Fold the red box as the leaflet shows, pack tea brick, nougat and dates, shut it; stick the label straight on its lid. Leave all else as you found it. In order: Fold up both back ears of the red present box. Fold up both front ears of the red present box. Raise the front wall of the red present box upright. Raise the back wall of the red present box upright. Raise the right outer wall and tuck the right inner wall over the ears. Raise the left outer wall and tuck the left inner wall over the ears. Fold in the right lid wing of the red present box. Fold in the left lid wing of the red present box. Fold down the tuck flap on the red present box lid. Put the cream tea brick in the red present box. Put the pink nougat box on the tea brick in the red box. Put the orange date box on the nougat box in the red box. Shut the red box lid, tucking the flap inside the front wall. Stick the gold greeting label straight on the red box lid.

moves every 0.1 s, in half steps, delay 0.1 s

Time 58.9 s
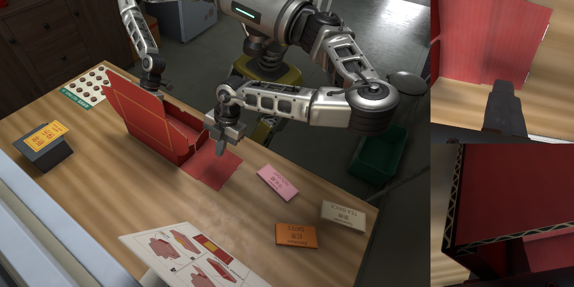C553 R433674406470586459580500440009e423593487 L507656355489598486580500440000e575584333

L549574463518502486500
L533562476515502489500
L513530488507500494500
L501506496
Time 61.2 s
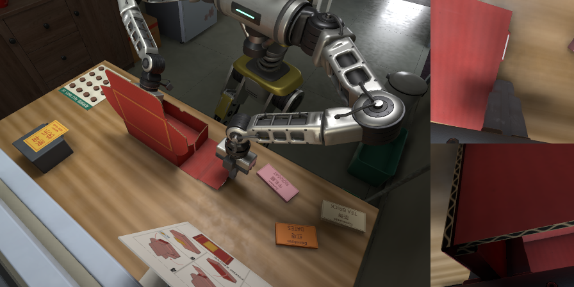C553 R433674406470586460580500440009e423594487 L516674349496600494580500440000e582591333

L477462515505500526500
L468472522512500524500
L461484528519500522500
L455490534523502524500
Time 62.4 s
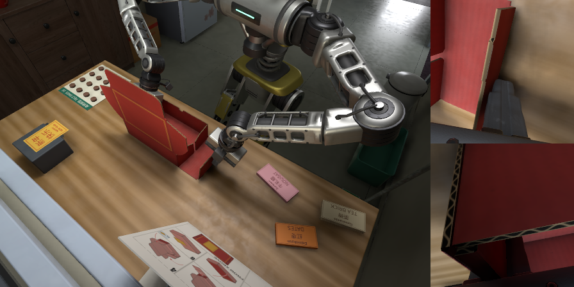C553 R433674406470586460580501440009e423594487 L503672359476597511578526442000e579593333

L480508512
L482484512500498506500
L483468511504498519500
L477452515503498525500
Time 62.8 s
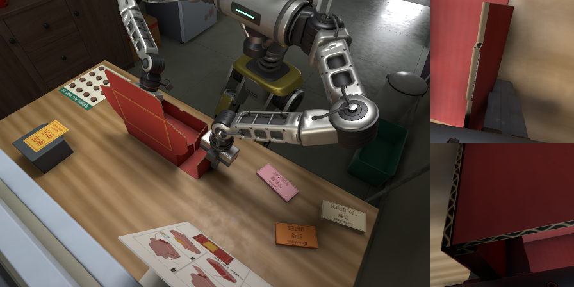C553 R433674406470587460580501440009e423594487 L501676360486599505580515441000e571594333

L471446521503498525500e519482501
L461448528503498525500
L457456533506498524500
L455466532507498522500
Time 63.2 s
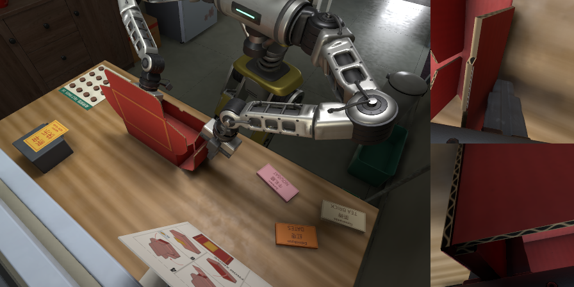C553 R433674407470587460580501440009e423593487 L497665363470595506577528443000e577590333

L462466526507498520500
L471454519507500516500
L480448514506500511536
L482468512505500508500
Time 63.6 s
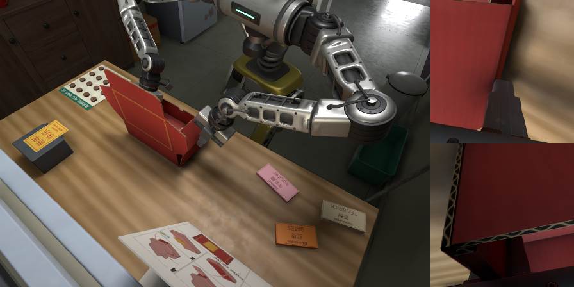C553 R433674406470586460580500440009e423593487 L489656369457590511573541445000e576590333

L482496512504500506540
L475520514499498502529
L469536518490496498507
L468548517475494488500e408508505
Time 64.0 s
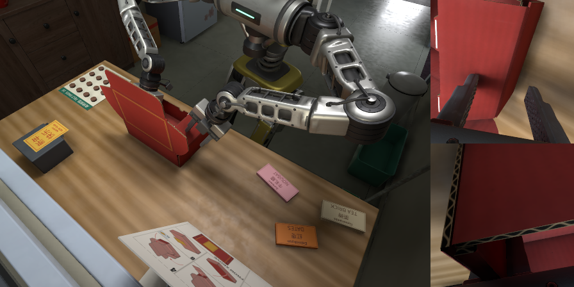C553 R433674406470586460580500440009e423594487 L485654372453587512571546447056e573590333

L472554513463492479493
L481546505463494479500
L492534499468496483500
L498528495470498484500
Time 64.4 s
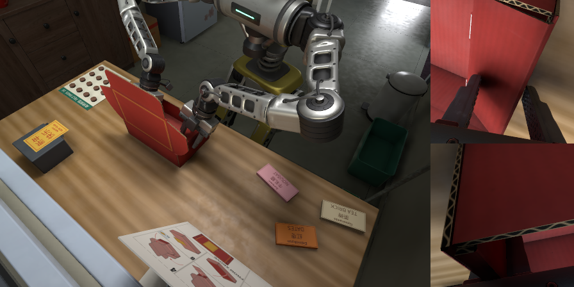C553 R433674406470587460580500440009e423594487 L479664375463592490578524442048e552592336

L501528492470498482514
L514530482463500479500
L523532474457500477500e441504531
L517520479472500485500e462500522
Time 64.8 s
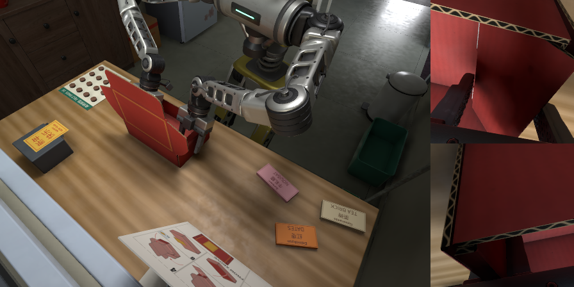C553 R433674406470587460580500440009e423594487 L480670373475591466580499440063e538594341

hold
hold
L501500498
L501500498500500500460
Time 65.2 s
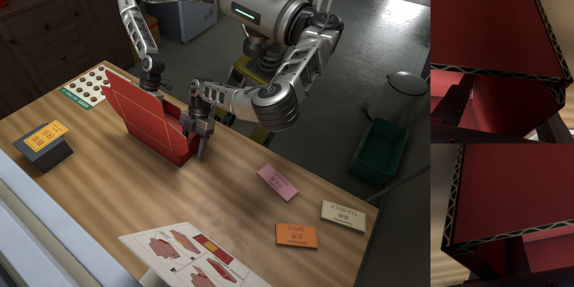C553 R433674406470587460580500440009e423594487 L482672370481587455579486441062e533594344

L501500498498500499460
L501500498498500499460
L502500494498498499471
hold
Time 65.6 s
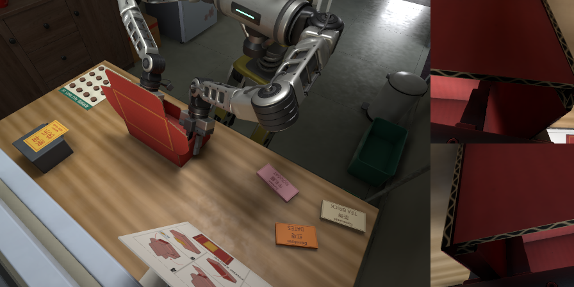C553 R434674406471586459580499440009e423594487 L482672370481587455579487440024e533594344

hold
hold
hold
L496512499491498496497
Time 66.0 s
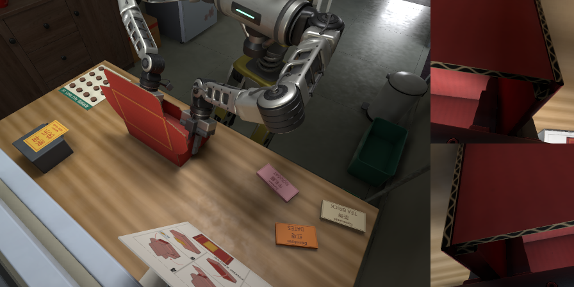C553 R434674406471587459580499440009e423594487 L482672370478588458579491440011e536593342

L494520498491498501500
L497522497489498500500
L497522497488498498506
L499530497488498498500
